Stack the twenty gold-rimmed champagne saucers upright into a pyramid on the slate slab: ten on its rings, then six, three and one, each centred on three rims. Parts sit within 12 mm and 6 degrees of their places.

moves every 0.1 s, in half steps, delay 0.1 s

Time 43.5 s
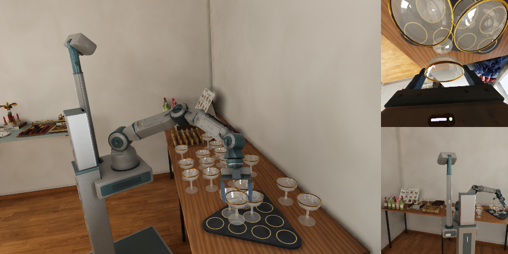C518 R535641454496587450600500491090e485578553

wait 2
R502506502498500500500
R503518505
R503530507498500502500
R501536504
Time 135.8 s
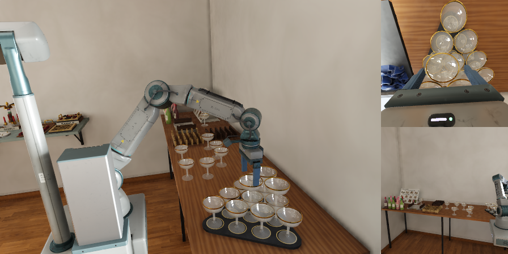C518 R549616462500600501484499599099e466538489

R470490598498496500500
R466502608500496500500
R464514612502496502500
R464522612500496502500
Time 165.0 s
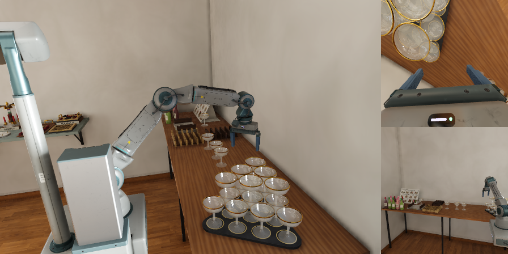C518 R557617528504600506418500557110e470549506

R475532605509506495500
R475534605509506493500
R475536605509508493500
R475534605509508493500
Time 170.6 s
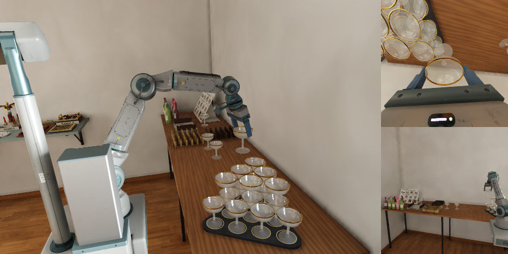C518 R556593510527596512463499593088e453532496

R520478390498516500500
R520480388500516500500e518500475
R520482386500516500500e524504476
R520484388500514500500
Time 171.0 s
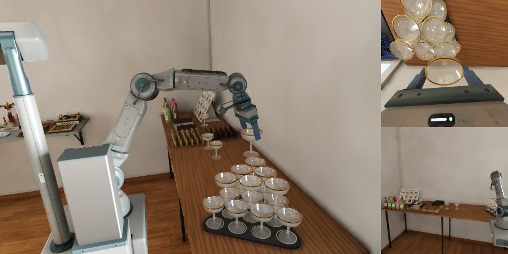C518 R560588486528596508474499597088e457532490

R519486392498512498500
R515498407500510500500
R513512429500506500500
R509518457500504500500
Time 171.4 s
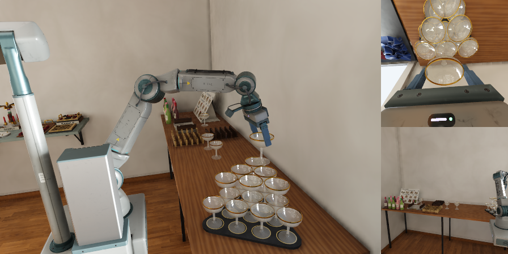C518 R564587466529596506482499598088e462534484

R504512478
R499506492
hold
hold
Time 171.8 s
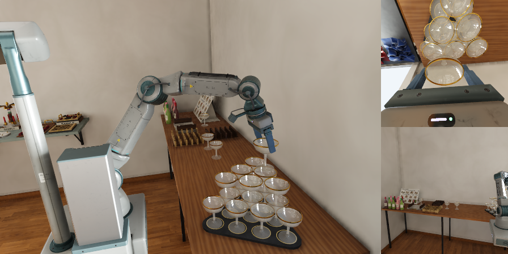C518 R565589461529595505483500599088e463534483

hold
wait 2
R498508502
R496520501
R498532502
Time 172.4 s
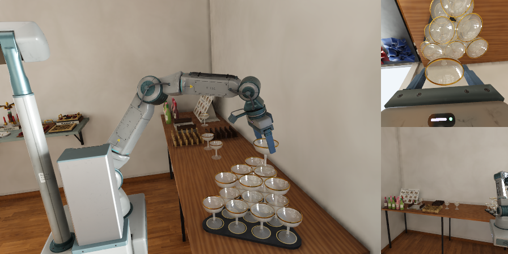C518 R564591461529596505483500599088e463534484

R498536502
R498534502
R498528500
R500518500
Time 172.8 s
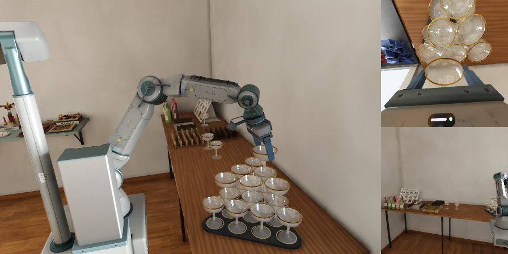C518 R564598462529595505483500599088e463534484

R500510500
hold
hold
R500500500
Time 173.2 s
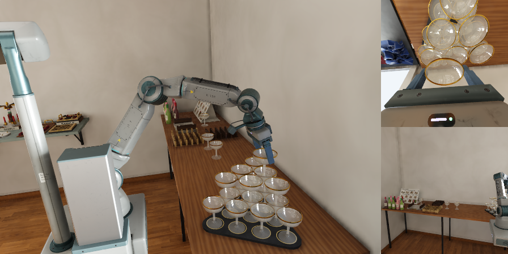C518 R564600461529595505483500599088e463535484

hold
R500500500500500500512
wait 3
R500498500
R500492500
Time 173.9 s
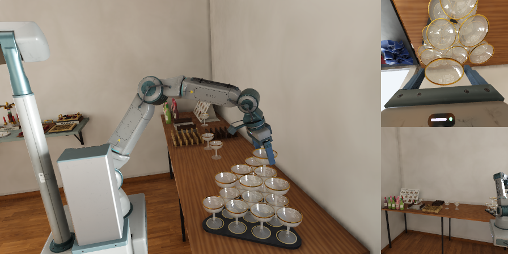C518 R564600462529596505483500599100e464535484

R500484500
R498470500
R498456500
R500452500
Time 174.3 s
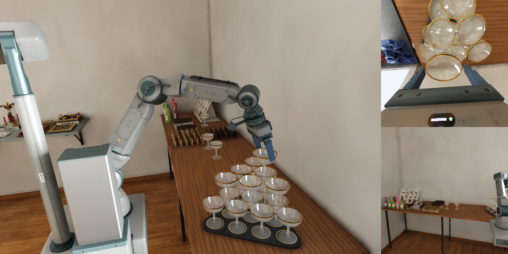C518 R564594462529595505483500599100e463534484

R500456500500500500511
R500468500
R500480498
R500492498
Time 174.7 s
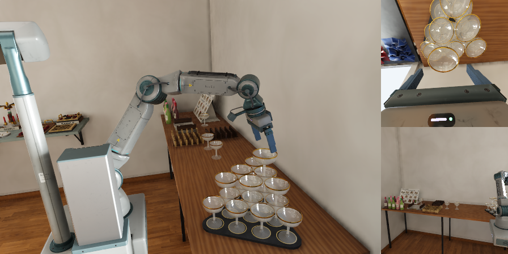C518 R564587462529595505483500599110e463534483

hold
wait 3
B501500500
B504500500
B510500500
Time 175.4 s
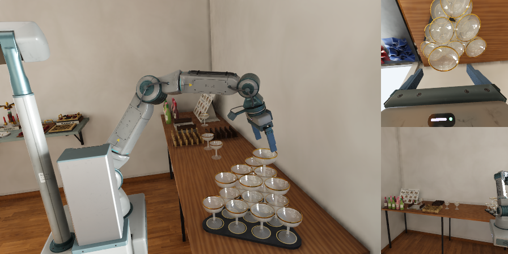C518 R564587462529596505483500599110e463534483

B516500500
B521500500
B526500500
B531500500
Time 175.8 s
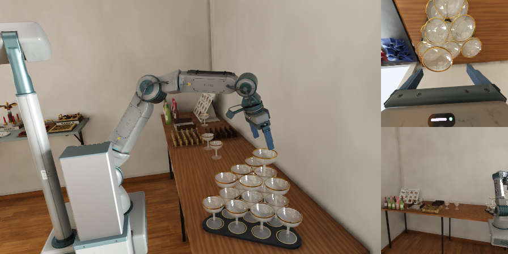C518 R563587468529596505483500599110e461534491

B536500500
B540500500
B545500500
B549500499
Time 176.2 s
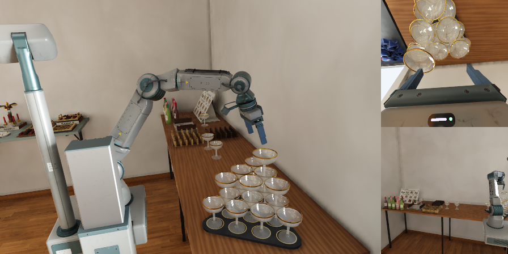C518 R560587484529596505483500599110e458534508

B554500499
B557500499
B561500499
B564500500
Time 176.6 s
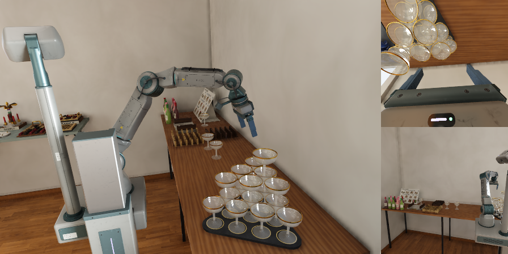C518 R556587506529596505484500599110e454534531

B567500500
B569500500
B572500499
B574500499
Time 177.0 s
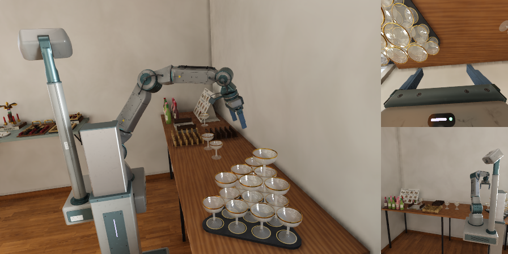C518 R551587534529596505484500599110e449534559

B575500499
B576500499
B577500499
B578500499
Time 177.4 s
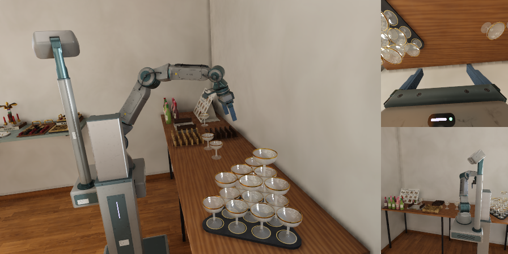C518 R546587564529596505484500599110e444534590

B578500499
B578500499
B577500500
B576500500
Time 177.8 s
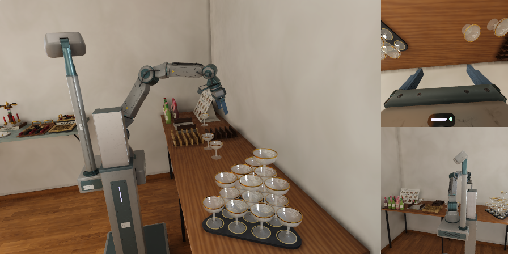C518 R540587596529596505484500599110e438534623

B574500500
B573500499
B571500499
B568500499
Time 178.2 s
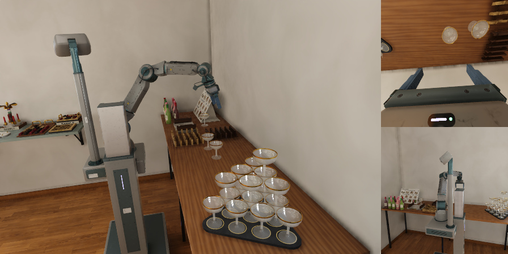C518 R535587627529596505484500599110e433534653

B565500499
B562500499
B559500499
B555500500
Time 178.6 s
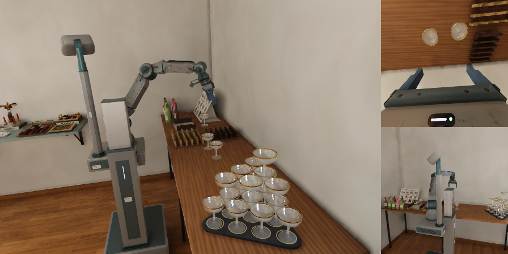C518 R530587653529596505484500599110e429534679

B551500500
B547500500
B543500500
B538500500
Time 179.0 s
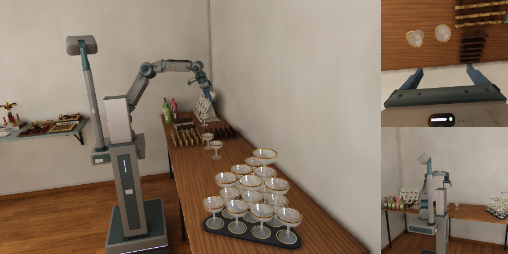C518 R527587674529596505485500599110e425534699

B533500500
B528500499
B523500499
B518500500
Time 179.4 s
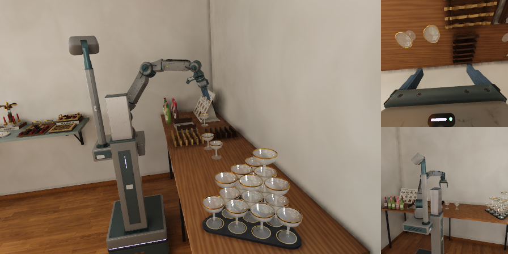C518 R525587686529596505485500599110e424534708

B513500500
B507500500
hold
hold
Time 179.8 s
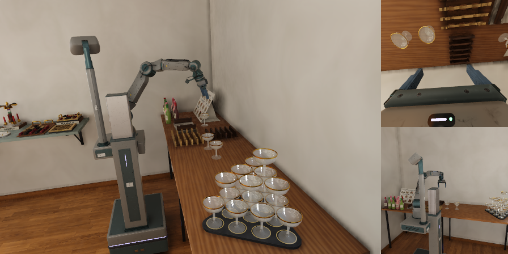C518 R524587692529596505485500599110e423534714

hold
hold
R500504510
R501510520
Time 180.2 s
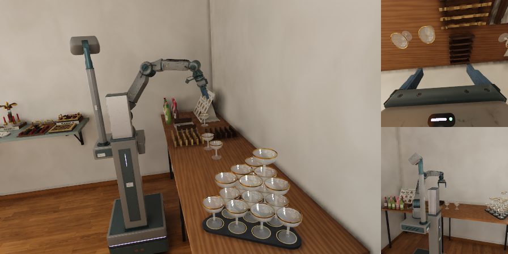C518 R524587691529595505485500599110e423534714

R501520545500498500500
R500532565
R500542587500496500500
R502546600500496498500
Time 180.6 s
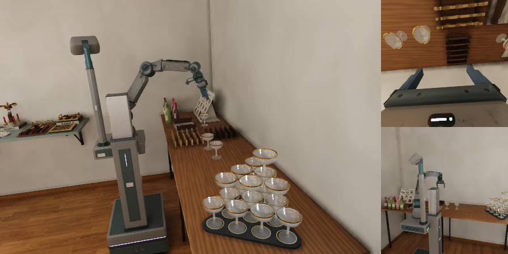C518 R524592702529595505484500599110e421534719

R501548606500494498500
R501550606500494498500
R502550604500494500500
R502550604500494500500
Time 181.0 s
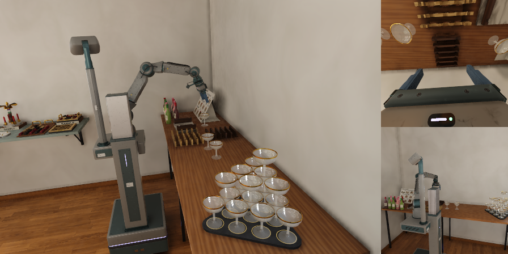C518 R525602723530595506480500598110e420536728

R502548604500494498500
R502550604502494498500
R502550604502492498500
R503550606500492498500
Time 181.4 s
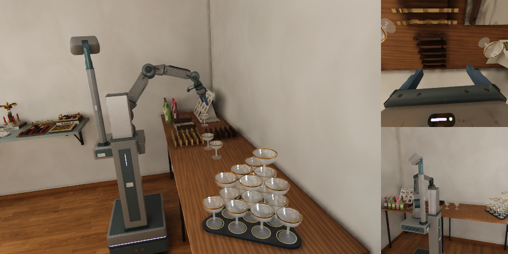C518 R525613745530595508475499597110e421541737

R502548604500494498500e508538552
R501550606500494498500e508542552
R502550604500494498500e510544548
R502550604502494498500e513546547
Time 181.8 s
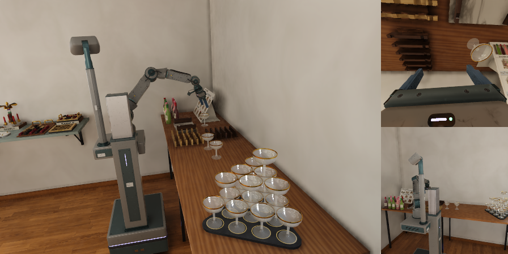C518 R526623767531595509471500596110e423550748

R502550604502494498500
R502550604500494498500
R502550602500494500500
R501550597
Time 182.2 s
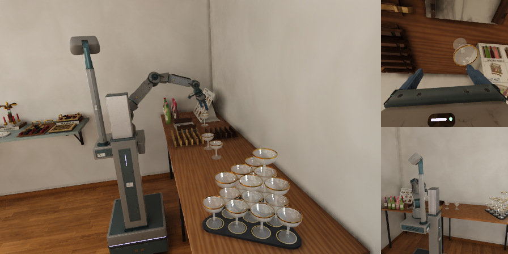C518 R526634789532594511467500594110e427562757

R500550577502496498500
R499548555
R501536529
R502524512
